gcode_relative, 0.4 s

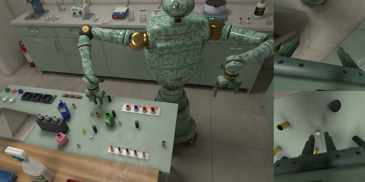R 236 -553 43, -1 0 -100, 36 93 0, 30. L 399 198 133, 0 0 -100, 0 100 0, 110. Base. Camera 1125 -323 952, -72 2 -69, 12 99 -9

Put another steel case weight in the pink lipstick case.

T1 G91 G1 X-1.1 Y-4.8 Z-10.3
